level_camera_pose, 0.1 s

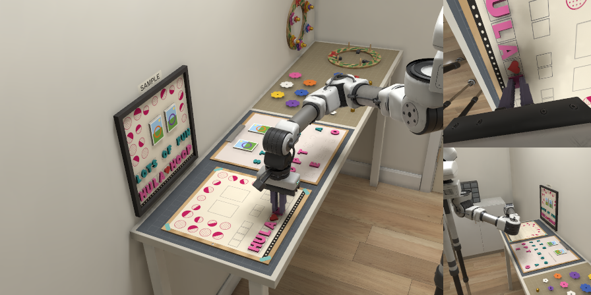R 95 911 1081, 0 100 0, -88 0 47, 12. Base. Camera 929, -4 54 84, 100 7 0
R524728520500600500412500547012 B500500500

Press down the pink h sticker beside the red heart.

R524725521500600500412500547044
